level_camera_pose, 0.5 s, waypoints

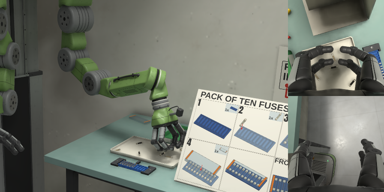R -416 534 1169, 54 82 -19, -51 13 -85, 126, tips 18 -74 147, 18 74 147, -18 74 147, -18 -74 147. L 119 553 1338, 27 91 -30, -73 0 -68, 14, tips 18 16 130, 18 -14 130, -18 -13 130, -18 14 130. Base. Camera 590, 1 26 97, 100 -4 0
R396633542554582481449513415126t500500500i500500500m500500500r500500500 L530638585527591470427500432014t500500500i500500500m500500500r500500500 B500500500

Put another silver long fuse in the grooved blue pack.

L530638585527592470427500432013t500499501
